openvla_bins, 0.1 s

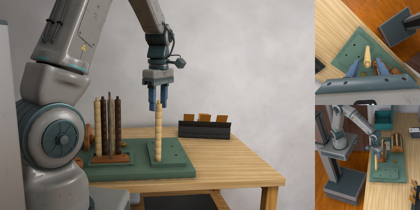R 2 2 917, -1 98 22, -59 17 -79, 50. Base. Camera 431, 1 -98 -21

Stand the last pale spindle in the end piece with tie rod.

128 130 129 128 128 128 115 128 128 128
